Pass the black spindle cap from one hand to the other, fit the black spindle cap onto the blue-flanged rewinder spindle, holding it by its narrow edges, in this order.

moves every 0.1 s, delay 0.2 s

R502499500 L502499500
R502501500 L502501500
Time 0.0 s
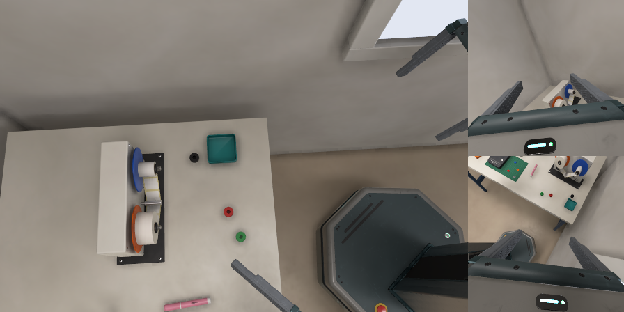C574 R585670322460590483459498591128e660540347 L486668238424507564564521574128e589727174

R502506500e499507500 L502506500e500507500
R501515500e499516500 L501514500e499515500
R501523500e499524500 L501522500e500523500
R501529500e495527499 L501528500e503528502
R502529500e495527498 L502529500e504528502
R502527500e497526499 L502527500e503527502
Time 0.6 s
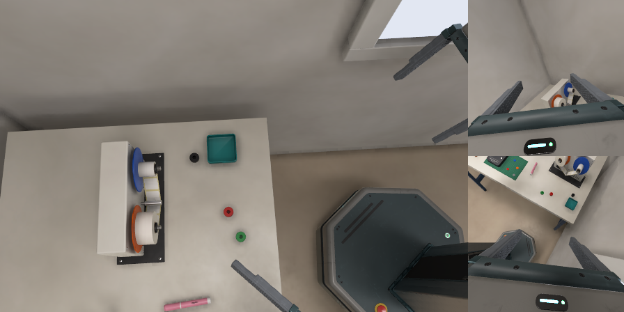C574 R585675322460590483459498591128e659544347 L486672238424507564564521574128e589731174

R502525500e499525500 L502524500e500525500
R502524500e500525500 L502523500e499525500
R502525500e499526500 L501524500e500526500
R501524500e500526500 L501524500e499525500
R501524500e500526500 L501524500e499525500
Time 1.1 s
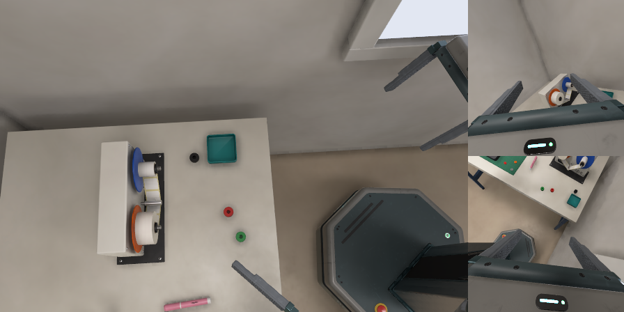C574 R585687322460590483459498591128e658556347 L486685238424507564564521574128e591743175

R501524500e500526500 L502523500e499525499
R502524500e500526500 L502523500e499525500
R502522500e503525501 L502521500e497524499
R502516500e506521502 L501515500e494520497
Re505513502 Le495512497
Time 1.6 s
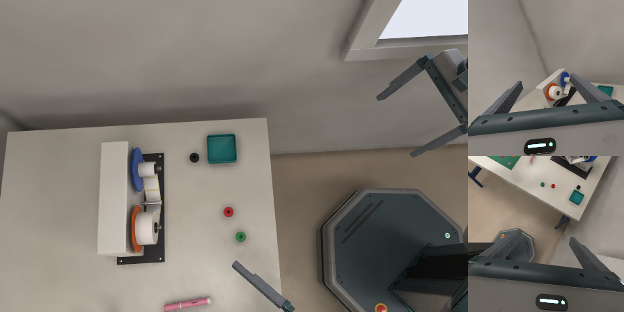C574 R585698322460590483459498591128e658567347 L486696239424507564564521574128e590754175

hold
hold
L502500500
hold
hold
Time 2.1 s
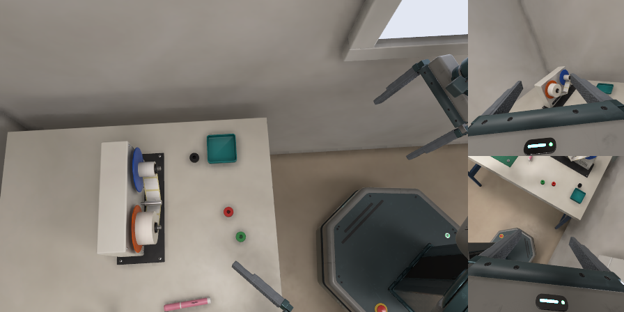C574 R585702322460590483459498591128e660573347 L486700238424507564564521574128e589759174

R490505495500496502485
R477510491499491504470
R461516486499487506500
R451520484499486507484
R445522484499488507500
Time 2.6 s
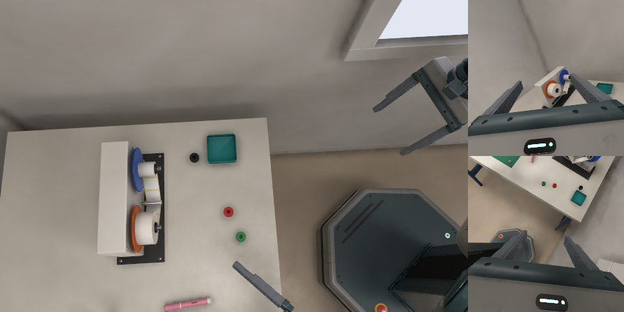C574 R582704321459589482455498589098e656574349 L487700238424507564564521574128e589759174

R442522484498490507485
R441521486498492507500
R440521488498494507485
R440521490499496507500
R439521491499498507500
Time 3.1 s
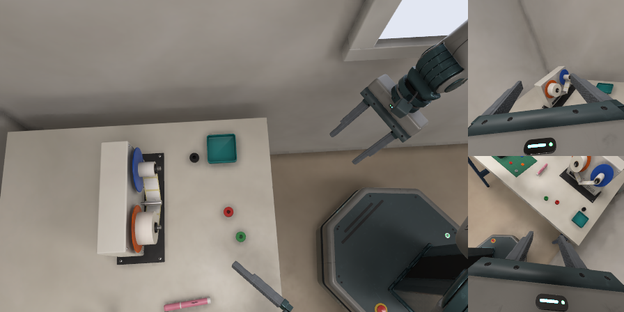C574 R557713314455585472440495580067e633588355 L486700238424507564564521574128e589759174

R439521493499499507500
R439522495498500506500
R439523497498502506500
R440524499498503505500
R440525500498504505500
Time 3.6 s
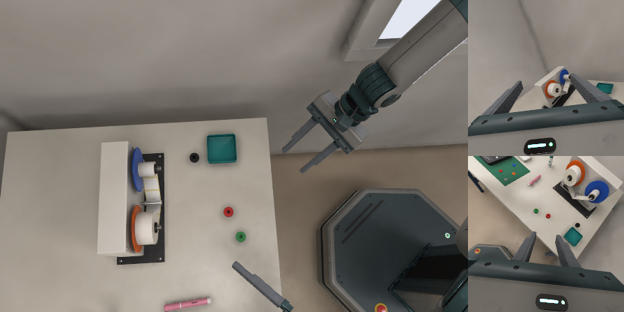C574 R530723311449580468437491577052e615605356 L486700238424507564564521574128e589759174

R440526502498505505500
R441528504497506505500
R442529507497507505500
R444531510497508504500
R446533513497509504500
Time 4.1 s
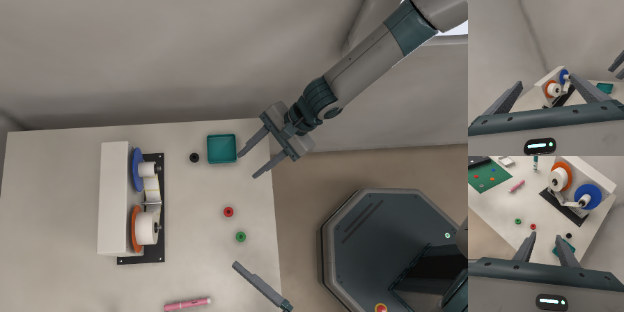C574 R503735311443576468442490581052e600626356 L486700238424507564564521574128e589759174

R449536516496509504500
R454538519495510503500
R461539523495510502500
R468536523495510502500
R477532522495509502500
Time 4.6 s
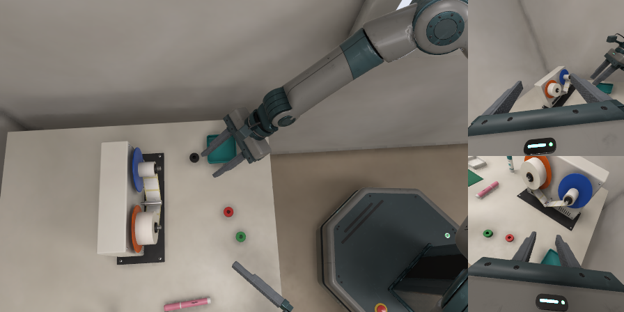C574 R479751316436571471452493588052e590655356 L486700238424507564564521574128e589759174

R485527520496507501500
R491520516497506501500e501539499
R495514513498504501500
R498508507
hold
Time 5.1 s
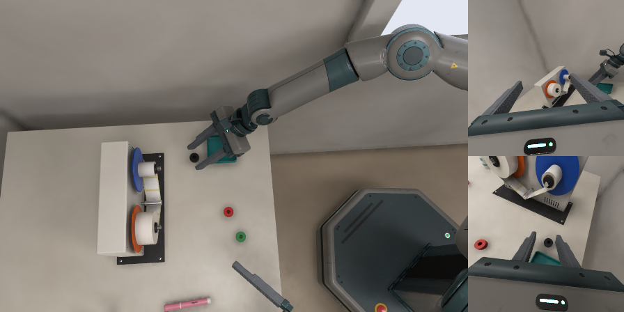C574 R469765325432569473463499593052e589679355 L486700238424507564564521574128e589759174

R501500501500501500500
hold
hold
R502498500
hold
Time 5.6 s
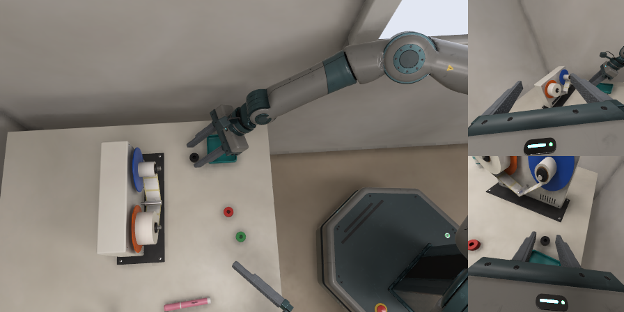C574 R468768327431568474465500594052e590683355 L486700238424507564564521574128e589759174

hold
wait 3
R503497499
hold
hold
hold
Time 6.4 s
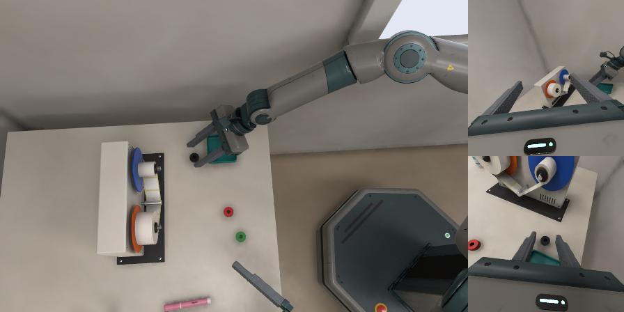C574 R468767327431568474465500594052e590682355 L486700239424507564564521574128e589759174

hold
R501503500
R499507499
R498510499
R498509498500500500490
R499507499
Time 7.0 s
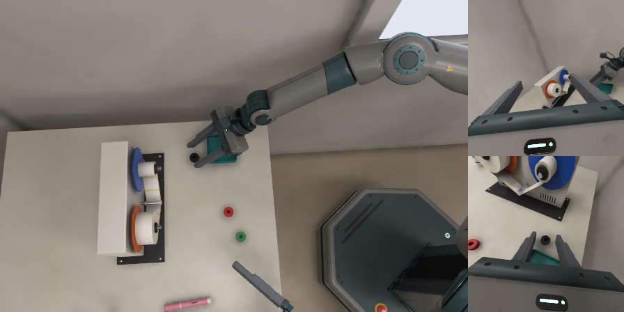C574 R468769326432568474465500594052e590683355 L486700239424507564564521574128e589759174

R500504499
hold
hold
hold
R502499500500500501460
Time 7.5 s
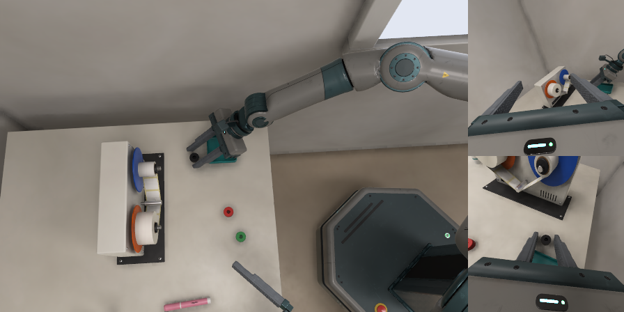C574 R467772326432568474465500594042e590688353 L486700239424507564564521574128e589759174

R502499500500500501460
R502499500500500500467
hold
hold
hold
R501486496495501500500 L502499500497503501485
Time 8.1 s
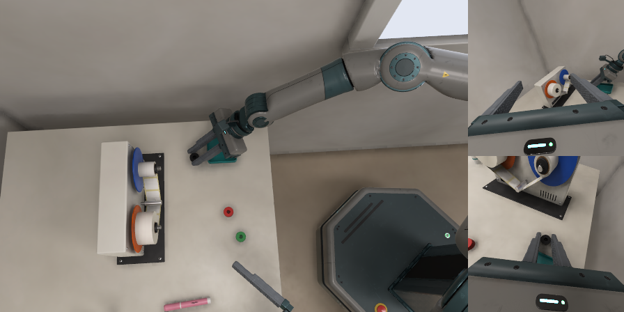C574 R467772326431568474465500594027e590688353 L486700239424507564564521574128e589759174

R499474491490502500500 L503500501493506502470
R497465484484503500500 L504501502488510503500
R497466475480503500500 L505502502485512503484
R496470471477504500500 L504502502484513501500
R496475468476504500500 L504503502483514500485
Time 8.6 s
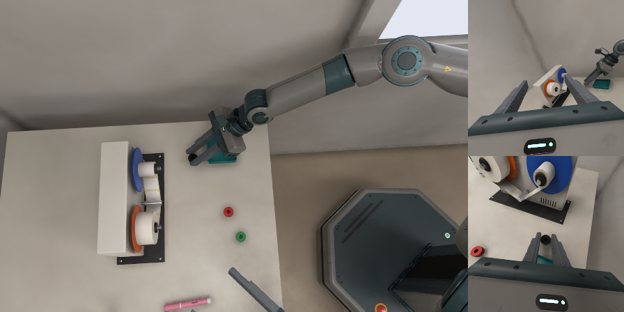C574 R467767324431566471467507594027e590686355 L486701239427509567567526570098e588756169

R496479466476504500500 L504504503483514498500
R496482465476504499500 L504504502483514497485
R497484466476504499500 L503505502483514495500
R498485466476505499500 L503505502483514495500
R500485467476505500500 L502506503484514494500
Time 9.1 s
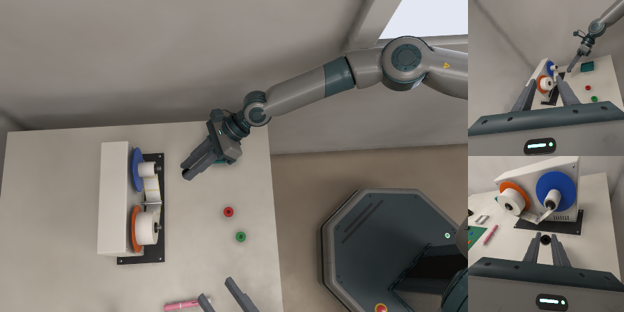C574 R464755310429553453473542587027e591692356 L488703240443529577580541544052e579740155

R501485468477506500500e506531492 L502507504485514492500
R503485470477506500500e508532493 L501508505485514491500
R504485472476506500500e509532492 L501509507486514490500
R506485474476506500500 L500511509487514489500
R508485475476506501500 L499513511488514488500
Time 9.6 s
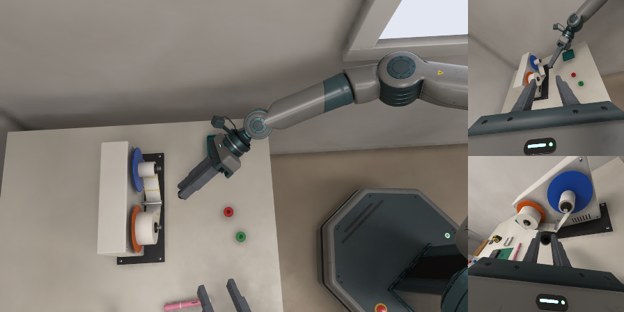C574 R463749295426535443481570568027e594704353 L488706241464553577591539515052e564722147

R511483477477506501500 L497516515491514486500
R513482480477506501500 L495520520494515485500
R516480483477506501500 L491525528499515485500
R518480486477507502500 L488528534504514486500
R521479490477507502500 L487530538510511488500e470480515
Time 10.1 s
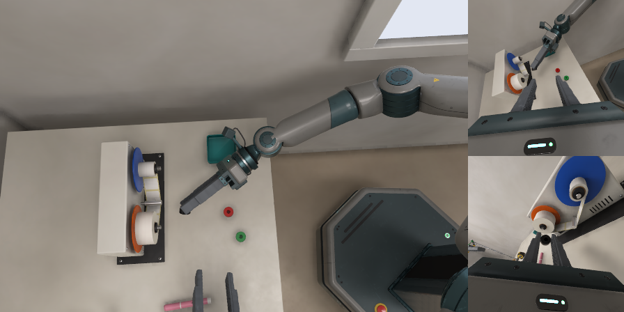C574 R466743284420514441486590541027e599718352 L487713247494569572597521488052e547706148

R523478494478507503500 L487529538514508491500e475487515
R524478497481506503500 L488525534515504494500e481495514
R522480500484506503500 L489520529514502497500e485500513
R519482501488504503500 L492514522512501499500e490503510
R515486502491503502500 L494510516509500500500
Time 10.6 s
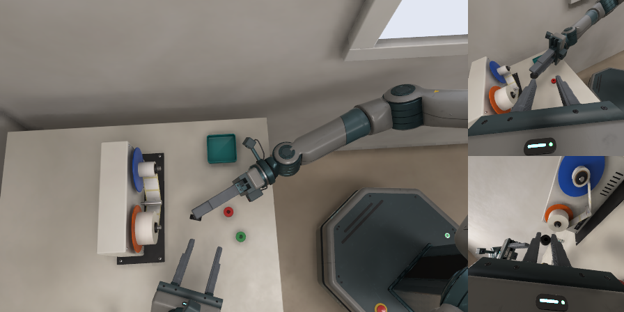C574 R474735280414494449487599511027e610736349 L481726263519558579596506473052e533697155

R510491502 L497505510
R506495501497501501500
R503498500
L502499500
L502499499501500500500
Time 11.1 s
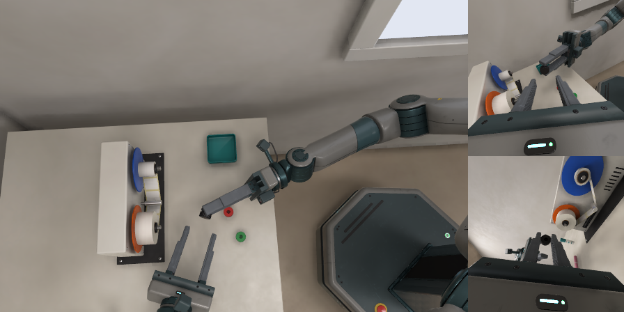C574 R480730281412486454485599499027e617744347 L478731270520548586596508473052e530698158

hold
hold
hold
hold
hold
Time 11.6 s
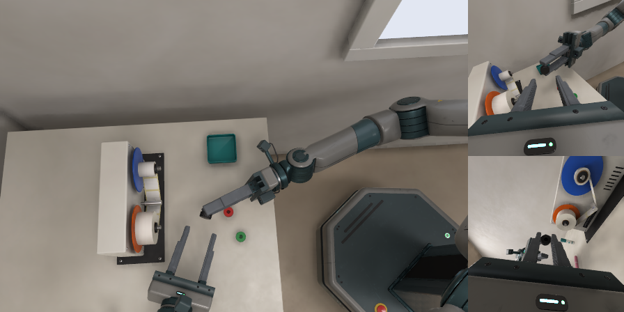C574 R480730281412485454484599498027e617745346 L478731270520547586596508473052e531699158

L502498500
L503497500
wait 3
L503499505
L505499510
L506499515500500501500
L506499517
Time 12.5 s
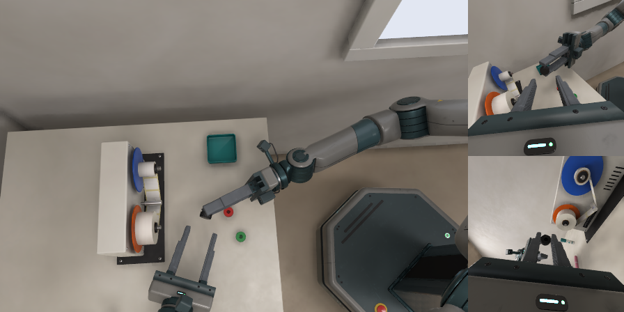C574 R480730281412485454484599498027e617745346 L478731270520547586596508473052e531699158

L507499517
L506499516
L505499513
L504499510500500501490
L503499506
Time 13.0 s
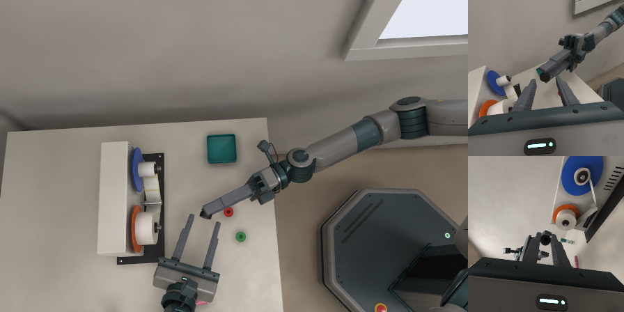C574 R480730281412485454484599498027e617745346 L480731277520547586596509473052e528696160

L503499503
L503499501
hold
hold
L501498500500500500460
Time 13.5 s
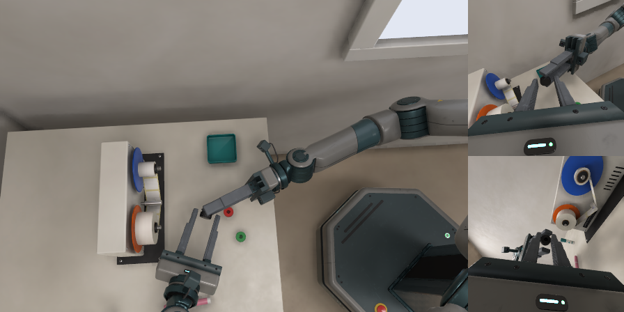C574 R480730281412485454484599498027e617745346 L481731280519547586596510473042e527695160

L501498500500500500460
L502498500500500500473
hold
hold
hold
R501499500500500500525
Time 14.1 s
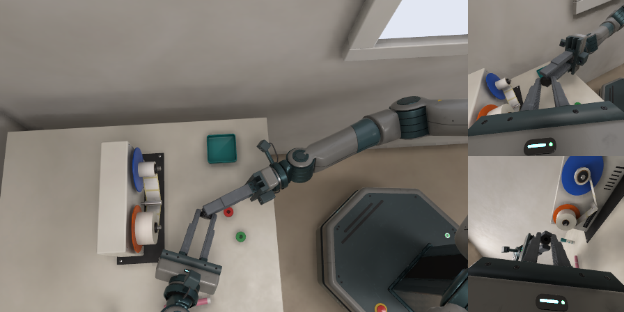C574 R480730281413485454484599498027e617745346 L481731280519547586596510473027e527695160

hold
hold
hold
R507500504
R516503512
R530510518 L502499501501498499500
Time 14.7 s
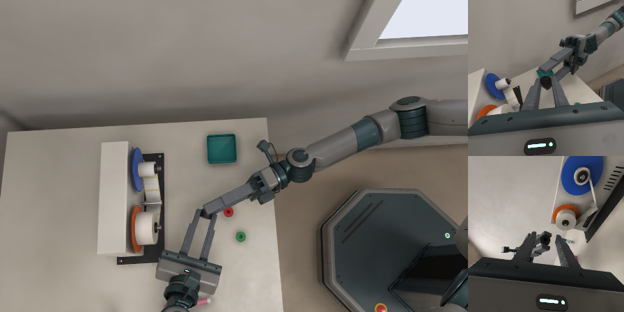C574 R480730281413485454484599498052e617745346 L481731280519547586596510473027e527695160

R544516518 L501499504502495497500
R554523514 L500500508505492495500
R559527508500500501500 L498501511507488493500
R560529505 L496502514509485492500e511519497
R561529501 L495502515510483490500
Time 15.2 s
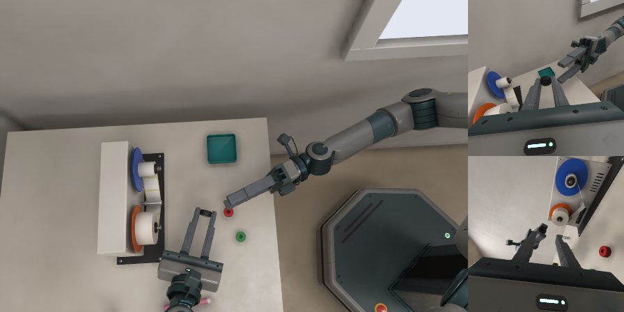C574 R496736287412486454485599498052e629751355 L481731282516544589598506479027e528697160

R558528501 L495502516510482490500
R554526501 L494502516510481489500
R546522502 L493502515509480489500
R538518502500500500500 L493503515508480489500
R526512502 L493503514507480490500
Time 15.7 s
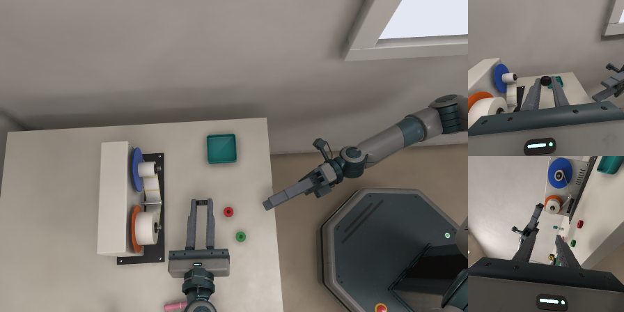C574 R521749288412485454484599498052e654764356 L478733289497529596600492506027e533705159

R515506501 L492503515507481490500
L492504515507480489500
L492504514507480489500
L491504513506480490500
L491504512505480490500e476480516
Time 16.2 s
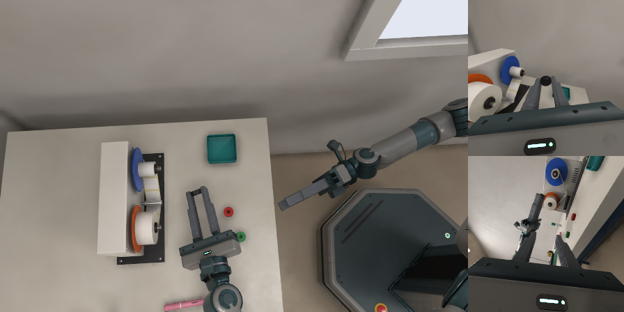C574 R529754289412486454485599498052e665768355 L474735296472521594591473533027e532704159

L490504512504479490500e479493519
L490505511503478490500
R501499500 L490506511503478490500
L491507511502478491500
L491507511502479491500
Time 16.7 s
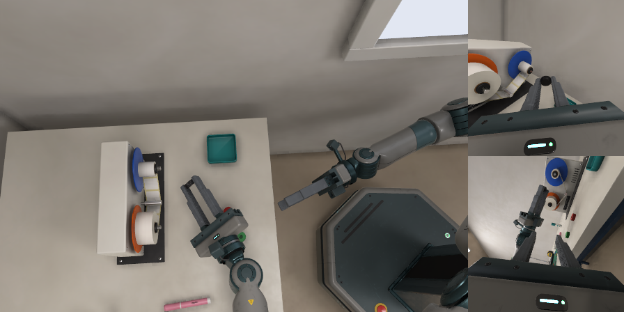C574 R529754289412485454484599498052e665768356 L469737301447521582571457556027e523698166

R501499500 L491506511502478492500
L490505511502478492500
L490505511501478493500
L490505510501477494500
L490505509501477494500
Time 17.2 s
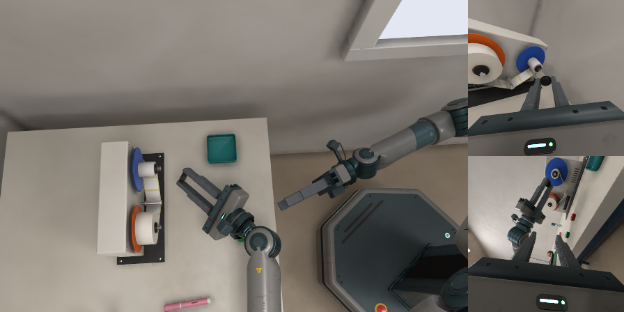C574 R529754289412486454485599498052e665768355 L464741306426527562543447574027e521715178

L491505509501477495500
L491504508500478496500
L493503507500480497500
L494502506500483498500
L496501505500486499500
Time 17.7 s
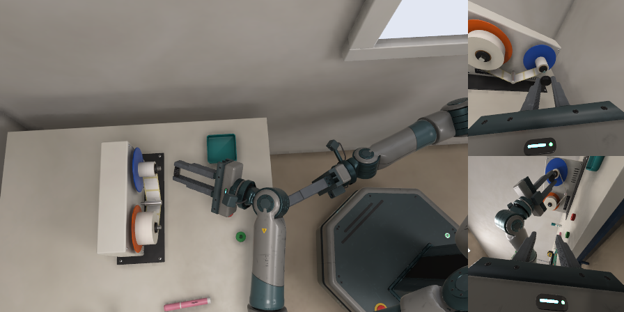C574 R529754289412486454485599498052e665768355 L460743310413533538515444582027e521735201

L497501503500490499500
L499500502500494499500
L500499500500497500500
hold
hold
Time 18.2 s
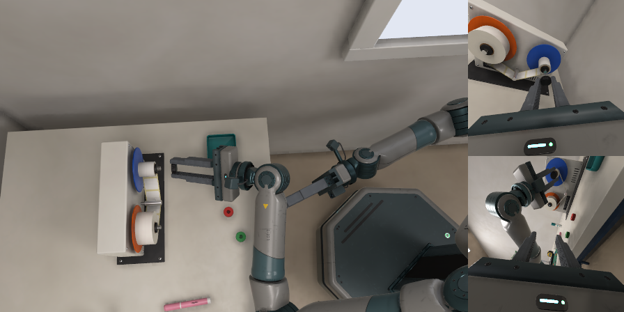C574 R529754289412485454484599498052e665768355 L458745312408535519496444583027e523742217

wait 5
L501498500
hold
hold
hold
hold
L500499500
hold
hold
hold
L495498500
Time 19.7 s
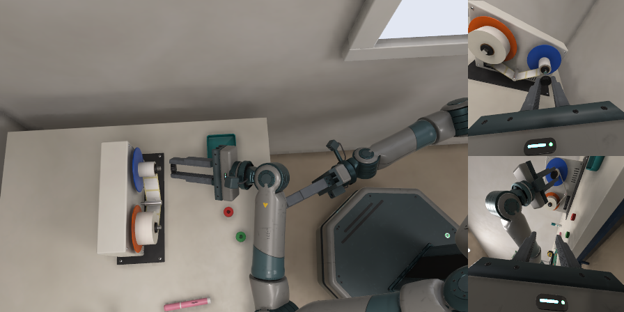C574 R529754289412485454484599498052e665768355 L457745312408535519496444583027e523742218

L489498500501500501500
L485498500
L487499499
L491499499501500500500
L494499499
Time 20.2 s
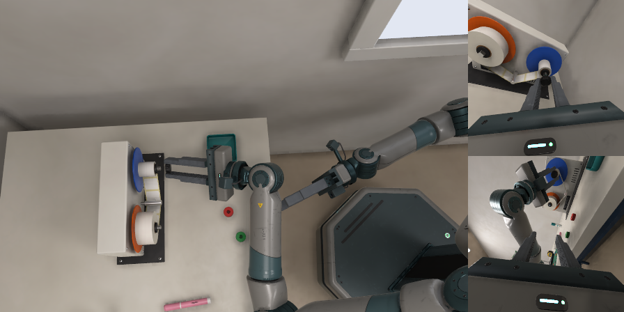C574 R529754289412486454485599498052e665768355 L453744312408534519496444582027e522741217

L496498500
hold
L499498500
L499499500
L498499500
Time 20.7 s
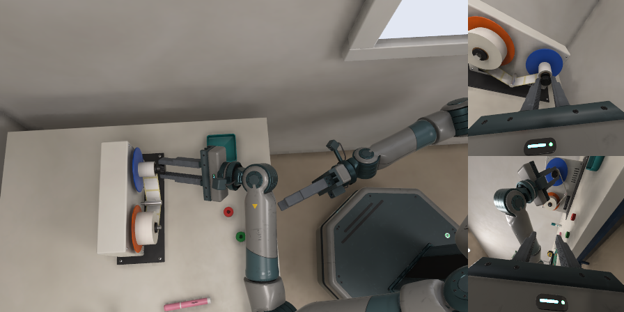C574 R529754289412485454484599498052e665768355 L450744312408534519496443582027e521740217

L498499500
L497499500
L496499500
hold
hold
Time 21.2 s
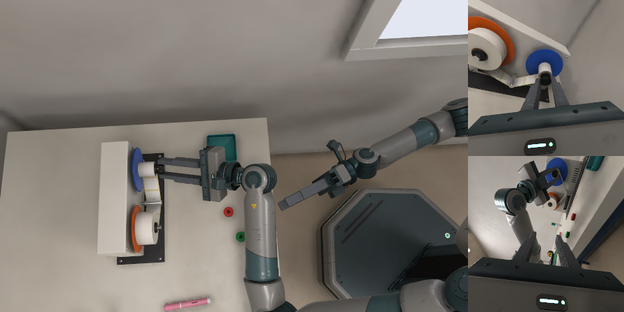C574 R529754289412485454484599498052e665768355 L450744312408534519496443582027e521740217

hold
L496498500
L495498500
L493498500
L491498499
L489498499
L489498499
